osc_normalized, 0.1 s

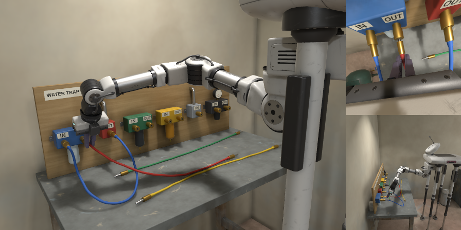R 807 328 153, 45 -2 -89, -1 -100 1, 9. Base. Camera -156 637 488, 79 -56 -24, -59 -81 -4

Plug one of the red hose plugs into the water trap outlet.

[0.016, 0.001, 0.000, 0.000, 0.000, 0.000, 1.00, 0.000, 0.000, 0.000]
